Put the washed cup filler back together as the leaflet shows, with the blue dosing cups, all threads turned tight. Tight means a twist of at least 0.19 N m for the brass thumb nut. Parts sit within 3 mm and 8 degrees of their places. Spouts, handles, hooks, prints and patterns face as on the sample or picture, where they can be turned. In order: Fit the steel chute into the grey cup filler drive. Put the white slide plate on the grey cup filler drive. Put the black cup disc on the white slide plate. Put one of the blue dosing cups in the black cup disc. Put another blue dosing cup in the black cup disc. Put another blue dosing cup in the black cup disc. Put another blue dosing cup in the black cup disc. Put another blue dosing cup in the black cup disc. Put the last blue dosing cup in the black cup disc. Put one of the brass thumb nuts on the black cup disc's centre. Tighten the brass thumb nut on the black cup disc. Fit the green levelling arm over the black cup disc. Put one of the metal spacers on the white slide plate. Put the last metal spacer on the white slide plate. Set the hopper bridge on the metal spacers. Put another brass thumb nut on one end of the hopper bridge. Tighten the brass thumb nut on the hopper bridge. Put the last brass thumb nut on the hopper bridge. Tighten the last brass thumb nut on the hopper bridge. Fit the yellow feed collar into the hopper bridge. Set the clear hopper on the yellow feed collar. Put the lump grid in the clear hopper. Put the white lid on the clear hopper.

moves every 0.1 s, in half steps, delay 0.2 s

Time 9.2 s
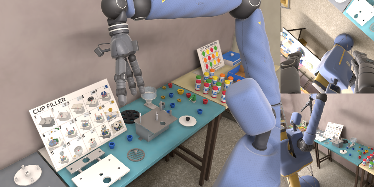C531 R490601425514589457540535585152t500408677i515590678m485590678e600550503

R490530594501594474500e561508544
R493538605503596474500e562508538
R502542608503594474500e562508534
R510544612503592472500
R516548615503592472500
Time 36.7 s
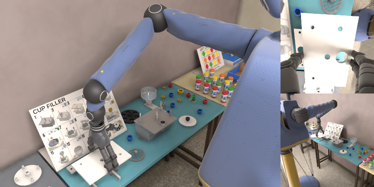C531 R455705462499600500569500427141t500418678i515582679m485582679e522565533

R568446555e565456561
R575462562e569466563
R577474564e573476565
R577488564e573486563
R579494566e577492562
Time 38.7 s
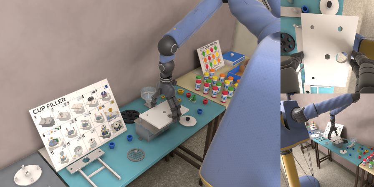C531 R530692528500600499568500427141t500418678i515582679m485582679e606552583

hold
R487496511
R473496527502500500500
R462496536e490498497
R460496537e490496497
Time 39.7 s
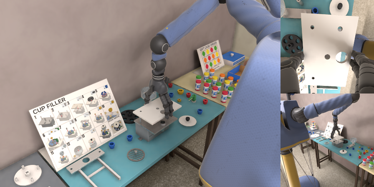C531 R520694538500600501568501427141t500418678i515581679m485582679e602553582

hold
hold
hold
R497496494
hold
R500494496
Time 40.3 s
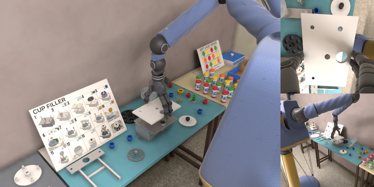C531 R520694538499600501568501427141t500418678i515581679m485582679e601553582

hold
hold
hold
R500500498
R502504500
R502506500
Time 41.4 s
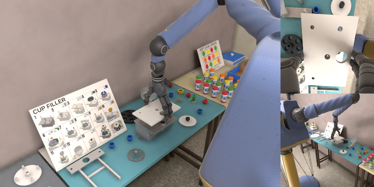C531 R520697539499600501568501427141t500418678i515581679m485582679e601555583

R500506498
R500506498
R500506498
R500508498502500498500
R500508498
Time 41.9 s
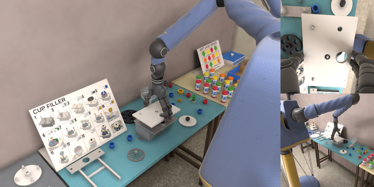C531 R520700538499600501568501427141t500418678i515581679m485582679e600557583

R500506496
R502506496500500500500
R502508498e507528507
R502508498e509536509
R500508498e513534511
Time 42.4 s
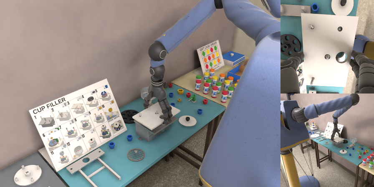C531 R520703538500600501569501427141t500418678i515581679m485582679e599561584

R500506498
R500506496
R500506496
R500508498
R500508498
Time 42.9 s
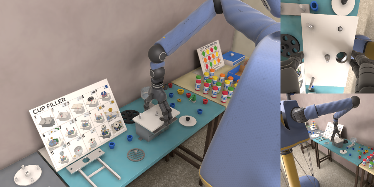C531 R520706539500600501569501427141t500418678i515581679m485582679e600566585

R500506498
R500506496
R500506496
R502508498
R502508498
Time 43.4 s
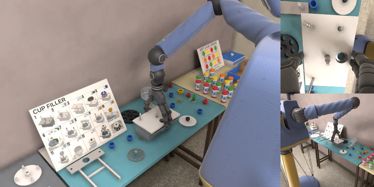C531 R520709538500600501569501427141t500418678i515581679m485582679e599568585

hold
R500496498
R500494498
hold
hold
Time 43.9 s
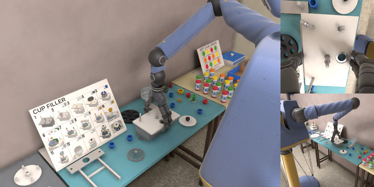C531 R520710539499600502569502427141t500418678i515581679m485582679e599569585

Rt500525504i500478504
hold
R500498498t500514503i500488503m500489503
Rt500501500i500499500m500499500
Rt500499500i500501500m500501500
Rt500498500i500502500m500502500
Rt500497501i500503501m500503501
Rt500494500i500505500m500504500
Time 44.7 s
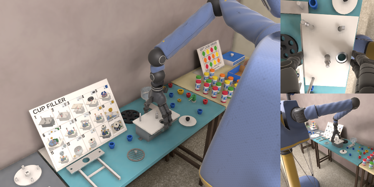C531 R520710539500600501569501427145t500416678i515584679m485584679e599569585

Rt500493499m500504500
Rt500493498m500502499
Rt500497499
Rt500500499m500501500
Rt500502501m500501500
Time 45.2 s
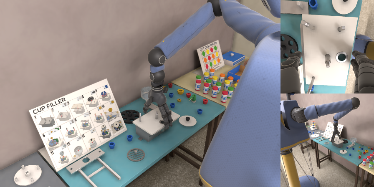C531 R520710539500600501569501427152t500408676i515589679m485590678e599569585

hold
Rt500501500i500501499
R500490496
R500470496
R498448498t500506500i500493500m500493500
R494430503t500512500i500487500m500489500
R482426518t500512500i500488500m500490499e513456495
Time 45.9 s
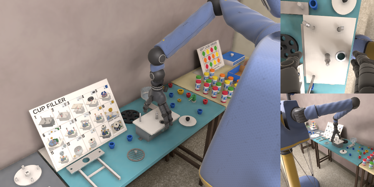C531 R520706539500600501569501427152t500410677i515589678m485589679e601565585

R456438541t500509500i500489500m500490499e499462492
R436456559t500506500i500488500m500490500e481478490
R427480568t500505500i500488500m500488500e473494493
R424494575500498500500t500506500i500489500m500488500e461502490
R426500574t500507500i500488500m500489500
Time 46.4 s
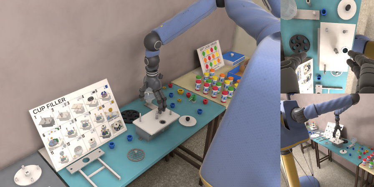C531 R509690549500600501569500427122t500425677i515569678m485572678e598557583

R425508572t500508500i500488500m500488500
R427524570t500508500i500488500m500488500
R434544563t500509500i500488500m500488500e442540488
R445566552502498502500t500509500i500488500m500488500e442552488
R460582537t500509500i500488500m500488500e451564491
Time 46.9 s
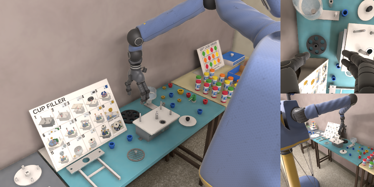C531 R488694570501600500569499428094t500436677i515552678m485553678e584562579

R476590523t500509500i500488500m500488500e461570494
R487582511t500509500i500488500m500488500e471560495
R496560502t500511500i500488500m500488500
R500536498t500512500i500495500m500495500
R502512496500500502500t500512500i500495500m500495500
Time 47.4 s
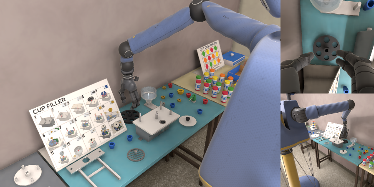C531 R480716578501600500570499428062t500450677i515534678m485535678e574576577

R502502496t500513500i500498500m500496500
Rt500502499m500498499
Rt500509497i500493498m500491498
Rt500503500i500499500m500499500
R500506496t500508499i500496499m500496500
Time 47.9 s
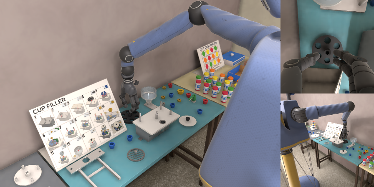C531 R480719578500600500570500429041t500465677i515528678m485528678e574578578

R498522498t500500501i500501501m500501501
R496532498500502500500t500501500i500500501
R498532498t500508498i500494498m500494498
R500528496t500502500i500501500m500501500
R502522498t500503499i500497499m500497499
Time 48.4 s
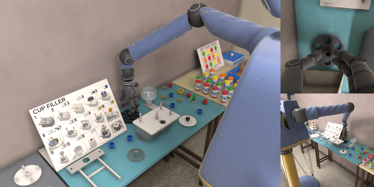C531 R479725578500600499569499428032t500471676i515525678m485525678e573582577

R500510498t500498501i500504501m500503501
R500502498t500499501i500502501
hold
Rt500502501i500497501m500497501
Rt500504500i500495500m500496500
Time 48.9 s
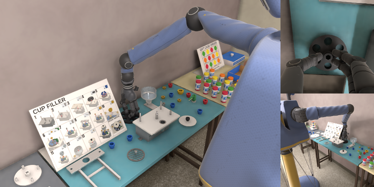C531 R479730579500600500569500428029t500473676i515525678m485525678e572585577

Rt500505500i500494500m500495500
Rt500505500i500494500m500495500
Rt500504500i500494500m500495500
Rt500499500i500499499m500495500
Rt500499500i500500499m500495500
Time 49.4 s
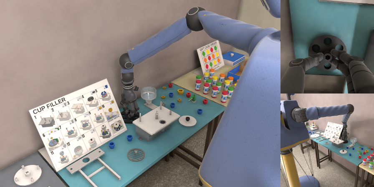C531 R479730579500600500569500428018t500478677i515519679m485519678e572585577

Rt500506498i500494498m500497499
Rt500515495i500488497m500493497
Rt500516494i500488496m500492496
Rt500516494i500488496m500490496
Rt500516493i500487495m500489495
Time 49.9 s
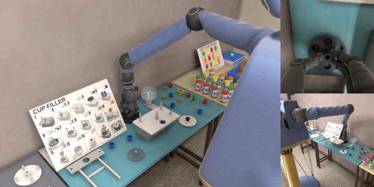C531 R479730579500600500569500428014t500480676i515517678m485516678e572585577

hold
hold
Rt500515494
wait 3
R502476498
R502452498502496500500
R504426496502490500500t500516493m500488495e508454501
R505408491500486500500e512440501
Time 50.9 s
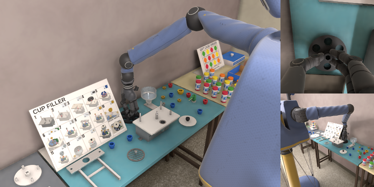C531 R479727579500600500570500428013t500481676i515516678m485516678e573582577

R509398487500484500500t500518492i500485494m500486494e516436500
R516398480498484498500t500520491i500483493m500484493e522434500
R527402471498484498500t500521490e530434501
R536408462500482498500
R549422449500482498500
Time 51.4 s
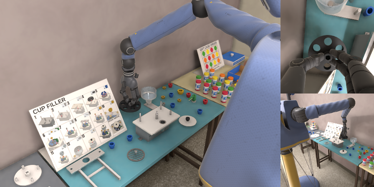C531 R482702576500600500579500438013t500481676i515516678m485516677e581562578

R560440439500484498500
R569462430498484498500e545470507
R572480424498482498500e543478507
R574492422498482498500e539490508
R574498422498482498500e537494508
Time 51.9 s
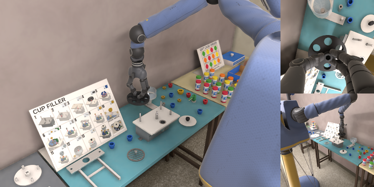C531 R498686560500600501588500452012t500481675i515516678m485516677e595550580

R571502426498484498500
R563504433500486498500
R547508451500488498500
R529510467498492498500
R512506483
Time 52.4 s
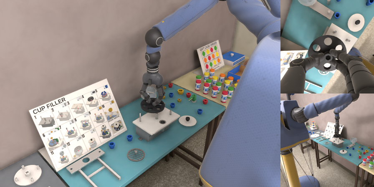C531 R517687542500600501594500466012t500481675i515516678m485516677e603549582

hold
R500496496500500498500
hold
hold
R500500496
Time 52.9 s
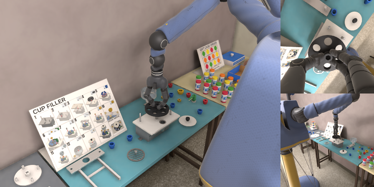C531 R520688539501600500595499468012t500481675i515516678m485516677e603550582

R498506496
R498508496
R500508496500500498500
R500508496
R500506496
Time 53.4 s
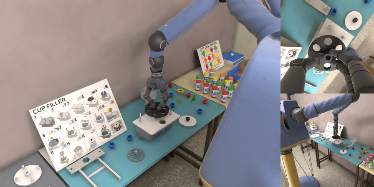C531 R519690539502600500595498468012t500481675i515516678m485516677e601551582

R502506496502498498500
R502508498
R500508498
R500508498
R500508496e494504499
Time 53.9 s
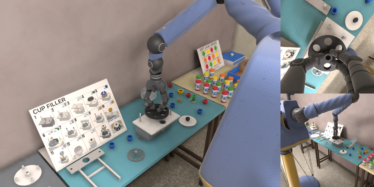C531 R519693539503600500595497469012t500481675i515516678m485516677e599553582

R500506496500500498500
R500506496
R500506498
R500508498
R500508496
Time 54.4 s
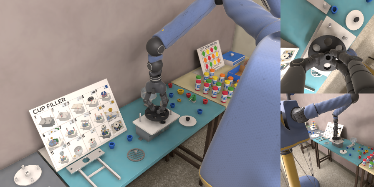C531 R519696539504600500595496469012t500481675i515516678m485516677e597554582

R500508496
R500506498
R502506498t500520491m500483493
R502508496
R500508496
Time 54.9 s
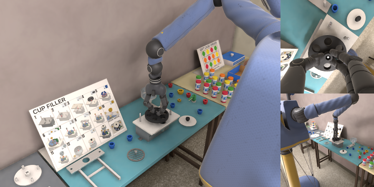C531 R519699539504600500595496469012t500481675i515516678m485516677e597556582

R500508498
R500506498
R500506496
R500508496
R502508496
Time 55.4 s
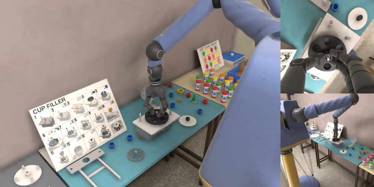C531 R519702539504600500595496469012t500481675i515516678m485516677e596559582

hold
R500496498
R500496498
hold
hold
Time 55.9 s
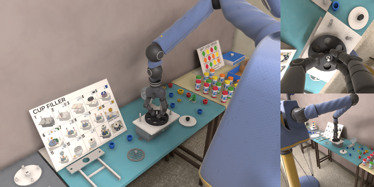C531 R519703539504600500595496469012t500481675i515516678m485516677e596559582

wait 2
R502498496t500511496i500490497m500490497
Rt500501500i500499500m500499500
Rt500499500i500501500m500501500
Rt500498500i500502500m500502500
Rt500497499i500504499m500504499
Rt500494500i500508500m500507500
Rt500493500i500509500m500508500
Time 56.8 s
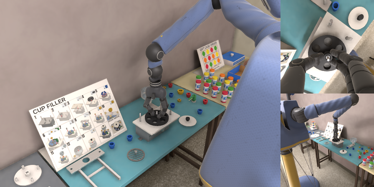C531 R519703539504600500595496469017t500479676i515518678m485518678e596559582

Rt500493501m500507500
Rt500493501i500502500m500503500
Ri500499500m500500501
Rt500496502
Rm500499500
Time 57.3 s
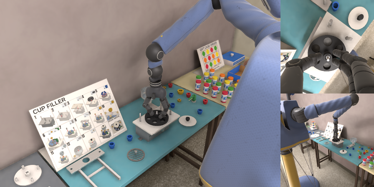C531 R519703538504600500595496469033t500471676i515527678m485526678e596559582

hold
R500492498
R500474498
R493456495502506498500t500497500i500505500m500505500
R483446490502516498500t500499499
R468452485502526498500t500500499
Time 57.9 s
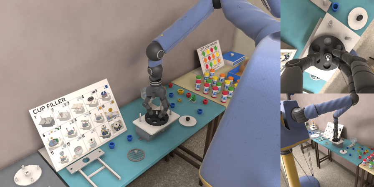C531 R519700539504600500595496469034t500468678i515525678m485525678e596556582

R454466483504532498500
R443480478504536498500e444494480
R441490476504536498500
R439492476504536498500
R441496476504536498500
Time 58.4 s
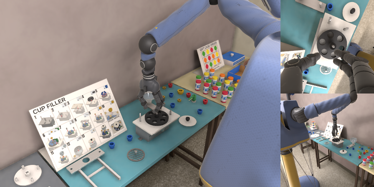C531 R508691535506600501582495444040t500468677i515530678m485530678e585553577

R443504476504534498500
R443512476504534498500
R448524479504536498500
R454534481504536500500e448536479
R462544484506534499500
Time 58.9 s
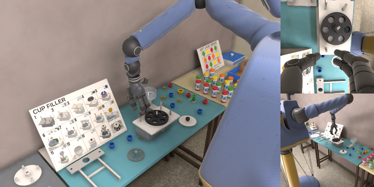C531 R492692529510599501559495419040t500468677i515530678m485530678e568559571

R470550487506534499500
R477554488504536500500
R483558492504534500500
R489560493504534498500
R493560493504534498500
